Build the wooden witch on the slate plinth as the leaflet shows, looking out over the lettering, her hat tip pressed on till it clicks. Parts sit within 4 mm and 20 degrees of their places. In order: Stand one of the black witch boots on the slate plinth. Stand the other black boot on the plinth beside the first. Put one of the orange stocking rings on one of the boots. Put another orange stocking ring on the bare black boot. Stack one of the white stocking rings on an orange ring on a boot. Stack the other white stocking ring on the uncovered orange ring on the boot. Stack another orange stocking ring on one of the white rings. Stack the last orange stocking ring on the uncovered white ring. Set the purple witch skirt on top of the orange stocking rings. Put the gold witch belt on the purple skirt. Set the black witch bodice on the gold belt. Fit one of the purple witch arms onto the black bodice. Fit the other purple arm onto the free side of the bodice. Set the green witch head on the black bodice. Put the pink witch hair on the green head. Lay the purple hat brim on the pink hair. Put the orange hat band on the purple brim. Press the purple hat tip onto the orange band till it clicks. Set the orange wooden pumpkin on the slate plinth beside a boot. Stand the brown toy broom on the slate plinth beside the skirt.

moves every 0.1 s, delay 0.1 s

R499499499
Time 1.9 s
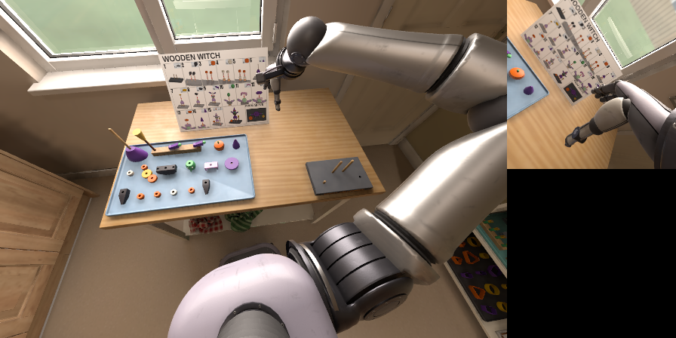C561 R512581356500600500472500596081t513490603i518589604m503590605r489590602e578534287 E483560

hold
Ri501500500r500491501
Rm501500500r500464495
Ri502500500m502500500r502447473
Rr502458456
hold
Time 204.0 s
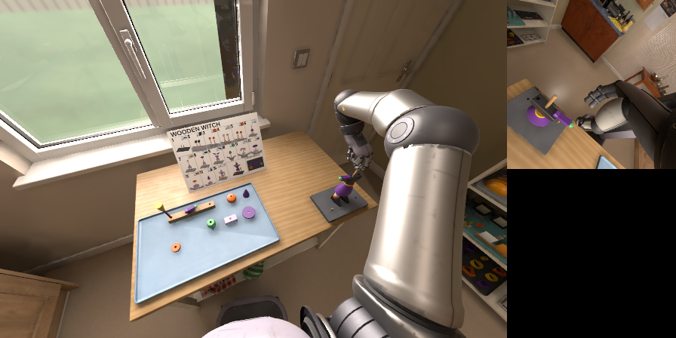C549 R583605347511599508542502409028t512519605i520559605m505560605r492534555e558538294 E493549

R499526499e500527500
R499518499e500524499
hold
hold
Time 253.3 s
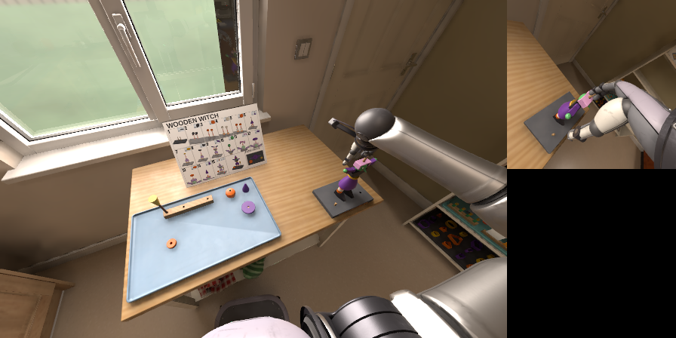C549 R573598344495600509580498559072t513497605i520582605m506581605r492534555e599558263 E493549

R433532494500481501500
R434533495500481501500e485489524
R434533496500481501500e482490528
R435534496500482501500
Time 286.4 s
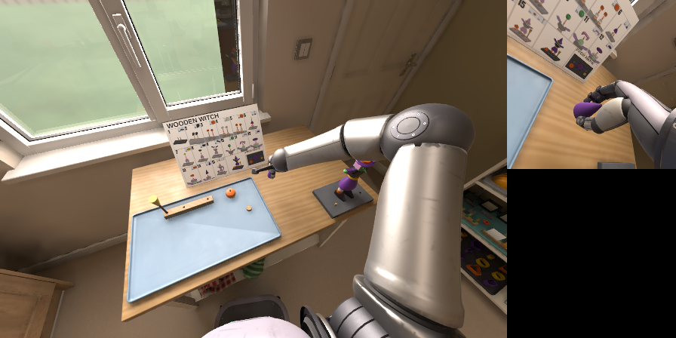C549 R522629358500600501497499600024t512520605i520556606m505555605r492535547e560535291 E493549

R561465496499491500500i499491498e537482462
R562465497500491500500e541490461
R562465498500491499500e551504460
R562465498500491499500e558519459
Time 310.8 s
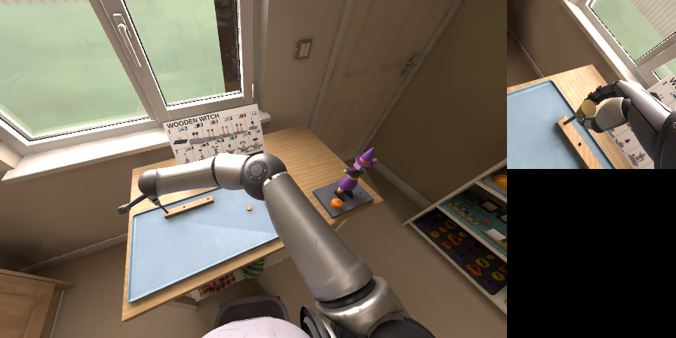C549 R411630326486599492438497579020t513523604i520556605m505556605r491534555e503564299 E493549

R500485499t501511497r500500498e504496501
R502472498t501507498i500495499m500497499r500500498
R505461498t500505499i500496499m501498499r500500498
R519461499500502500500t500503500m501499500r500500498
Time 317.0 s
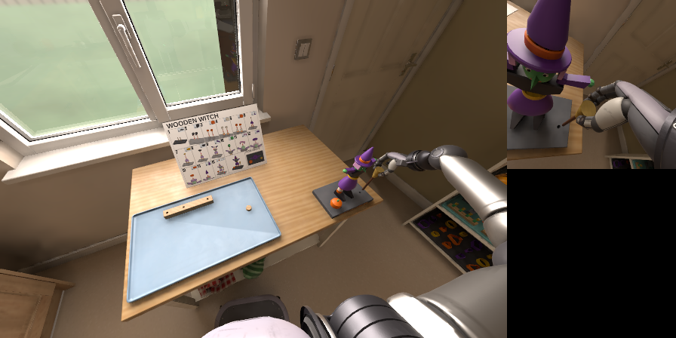C549 R619623354479598502512500599022t512521605i519556606m505555605r492534555e603570260 E493549

R496501498499500501500
R494504496498500502500
R494507496
R496508497
R498508499
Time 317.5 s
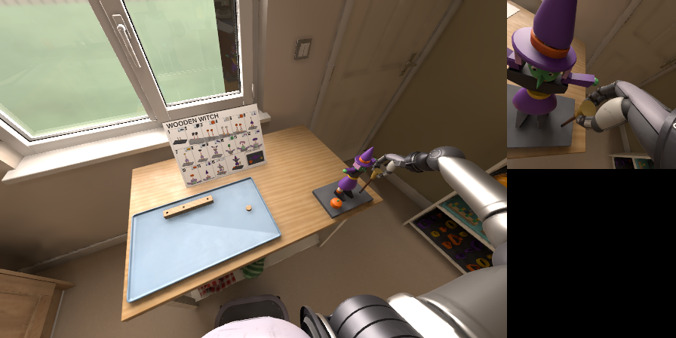C549 R617626353477597501512502599022t512521605i519556606m505555605r492534555e603571260 E493549

R499507499
R499505500
hold
hold
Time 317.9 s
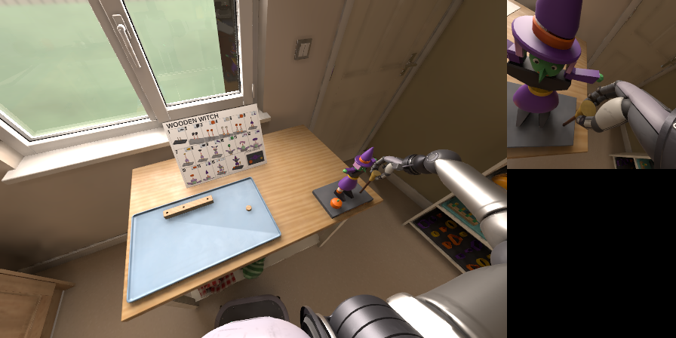C549 R617628353477597501512502599022t512521605i519556606m505555605r492534555e602571260 E493549

R499499499
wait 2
R498502499
R498506499
R499507500
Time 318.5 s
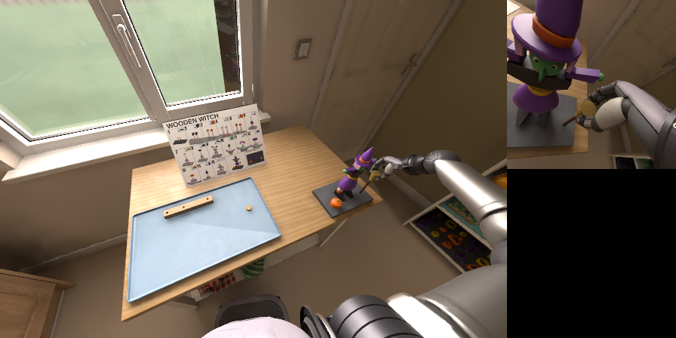C549 R617629353477597501512502599022t512521605i519556606m505555605r492534555e603571260 E493549

R500505502
R500504502
R500503501
R499502500
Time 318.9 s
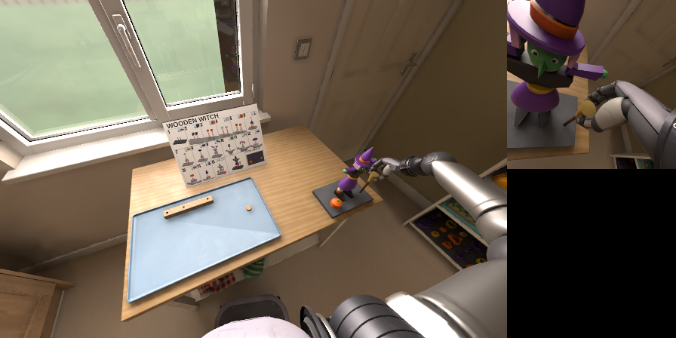C549 R618631353477597500512502599022t512521605i519556606m505555605r492534555e602571262 E493549

R499501500
hold
hold
hold
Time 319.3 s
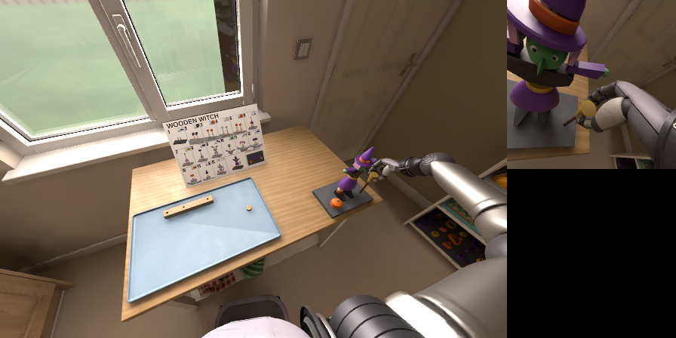C549 R618631353477597501512502599022t512521605i520556606m505555605r492534555e602571262 E493549

Rt500501500
Ri500499500
Rt500499500i500501500m500501500
Rt500498500i500503500m500503500
Rt500496500i500504500m500504500
Rt500493500i500508500m500507500
R499498499t500488500i500513500m500513501
Rm500511500r500500501
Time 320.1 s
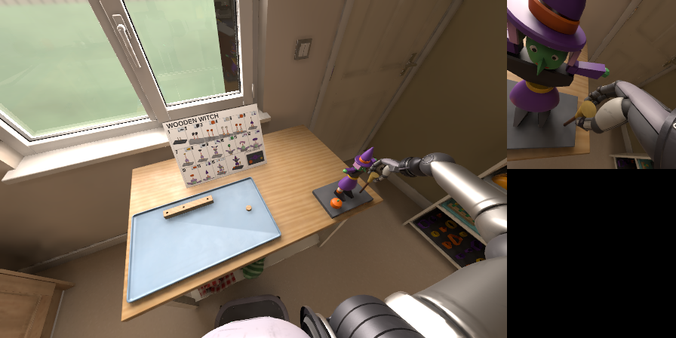C549 R618631353477597501512502599034t512516605i520562606m505561605r492534555e602571262 E493549

hold
hold
hold
hold
hold
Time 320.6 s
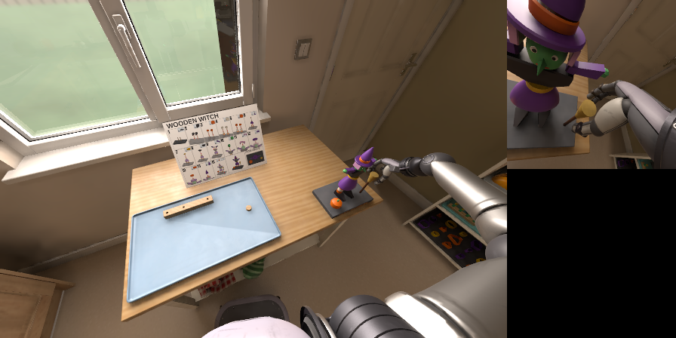C549 R618631353477597501512502599051t512507605i520571606m505571605r492534555e602571262 E493549

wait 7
R500498499
R505496499
R511494498
R520491497
R526488495
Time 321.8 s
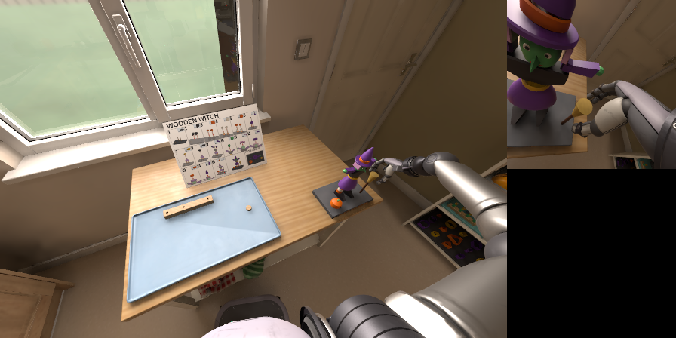C549 R621630353477597500512502599051t512507605i520571606m505571605r492534555e601570263 E493549

R531484491
R533480484
R532475472
R528472462
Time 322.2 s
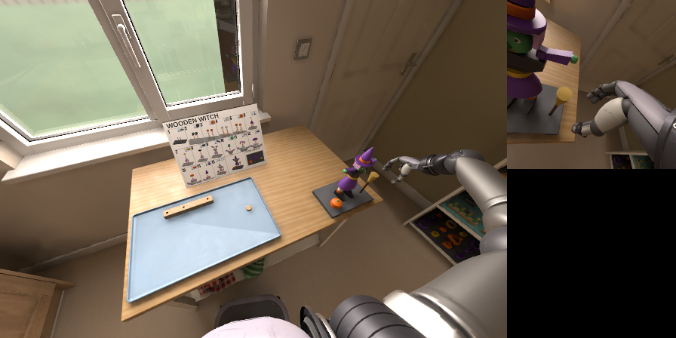C549 R632624348477597501512502599051t512507605i520571606m505571605r492534555e601570263 E493549

R523474458
R518480460
R513486468
R509490477
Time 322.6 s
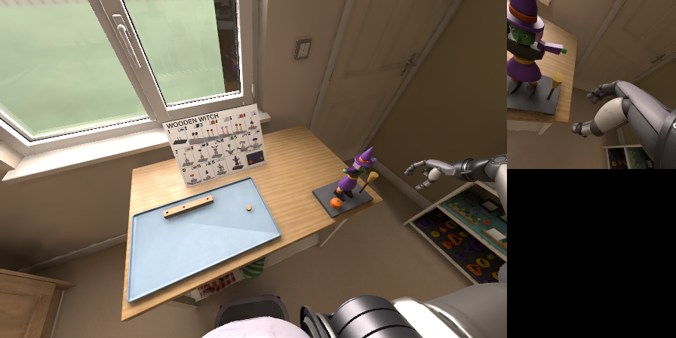C549 R639616336477597501512502599051t512507605i520571606m505571605r492534555e605577252 E493549

R505493486
hold
hold
hold
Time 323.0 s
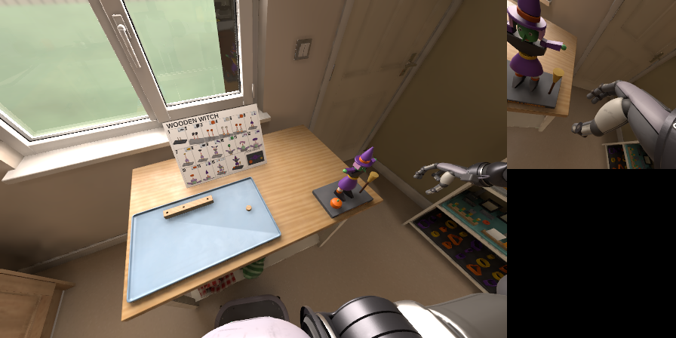C549 R641615332477597501512502599051t512507605i520571606m505571605r492534555e605579250 E493549

hold
hold
hold
hold
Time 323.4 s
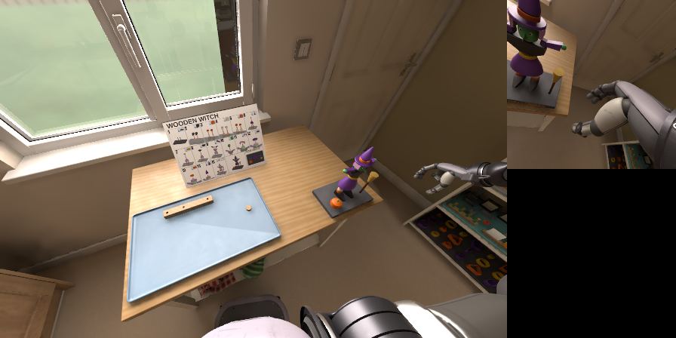C549 R641615332477597501512502599051t512507605i520571606m505571605r492534555e605579250 E493549

hold
hold
hold
hold
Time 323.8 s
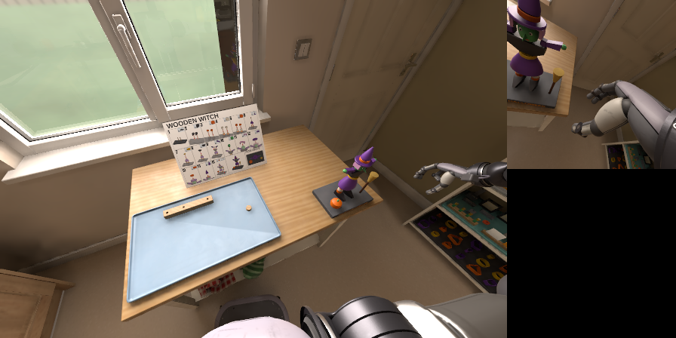C549 R641615332477597501512502599051t512507605i520571606m505571605r492534555e605579250 E493549

done
